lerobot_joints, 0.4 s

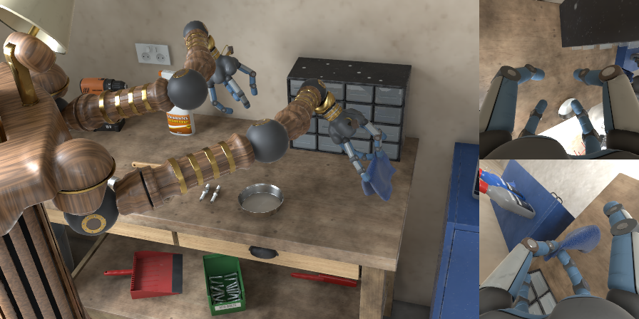R joints 9 98 -110 61 62 -86 -76, 963 -150 1060, 46 -53 -71, -46 54 -71, 2, tips 0 -15 178, 116 0 177, 0 7 173, -116 0 177. L joints -44 104 88 115 -77 -93 105, 710 274 1140, 38 -25 -89, 92 -2 40, 84, tips 0 52 179, 52 0 179, 0 -52 179, -52 0 179. Torso joints 322. Camera 7 -1371 2151, 31 76 -58, 90 -43 -9
{"right_j1.pos": 9.3, "right_j2.pos": 97.7, "right_j3.pos": -109.5, "right_j4.pos": 60.7, "right_j5.pos": 61.9, "right_j6.pos": -85.8, "right_j7.pos": -75.6, "right_grip.pos": 1, "right_thumb_x.pos": 0.0, "right_thumb_y.pos": -15.0, "right_thumb_z.pos": 177.8, "right_index_x.pos": 115.6, "right_index_y.pos": -0.1, "right_index_z.pos": 176.9, "right_middle_x.pos": -0.3, "right_middle_y.pos": 6.7, "right_middle_z.pos": 172.6, "right_ring_x.pos": -115.7, "right_ring_y.pos": 0.0, "right_ring_z.pos": 176.5, "left_j1.pos": -44.0, "left_j2.pos": 104.3, "left_j3.pos": 87.5, "left_j4.pos": 114.9, "left_j5.pos": -77.4, "left_j6.pos": -93.0, "left_j7.pos": 105.2, "left_grip.pos": 43, "left_thumb_x.pos": 0.0, "left_thumb_y.pos": 51.8, "left_thumb_z.pos": 179.2, "left_index_x.pos": 51.7, "left_index_y.pos": -0.3, "left_index_z.pos": 178.8, "left_middle_x.pos": 0.3, "left_middle_y.pos": -52.0, "left_middle_z.pos": 179.4, "left_ring_x.pos": -52.0, "left_ring_y.pos": 0.0, "left_ring_z.pos": 178.9, "t1.pos": 322.2}

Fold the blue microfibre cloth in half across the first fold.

{"right_j1.pos": 7.7, "right_j2.pos": 96.1, "right_j3.pos": -111.5, "right_j4.pos": 64.6, "right_j5.pos": 61.3, "right_j6.pos": -87.0, "right_j7.pos": -69.4, "right_grip.pos": 0, "right_thumb_x.pos": 0.0, "right_thumb_y.pos": 7.0, "right_thumb_z.pos": 162.9, "right_index_x.pos": 115.0, "right_index_y.pos": -0.1, "right_index_z.pos": 176.6, "right_middle_x.pos": 0.5, "right_middle_y.pos": -16.0, "right_middle_z.pos": 156.0, "right_ring_x.pos": -115.6, "right_ring_y.pos": 0.0, "right_ring_z.pos": 176.5, "left_j1.pos": -44.0, "left_j2.pos": 104.2, "left_j3.pos": 87.7, "left_j4.pos": 114.9, "left_j5.pos": -77.2, "left_j6.pos": -93.0, "left_j7.pos": 105.1, "left_grip.pos": 43, "left_thumb_x.pos": 0.0, "left_thumb_y.pos": 51.6, "left_thumb_z.pos": 179.2, "left_index_x.pos": 51.8, "left_index_y.pos": -0.3, "left_index_z.pos": 178.8, "left_middle_x.pos": 0.3, "left_middle_y.pos": -52.1, "left_middle_z.pos": 179.3, "left_ring_x.pos": -52.0, "left_ring_y.pos": 0.0, "left_ring_z.pos": 178.9, "t1.pos": 323.9}
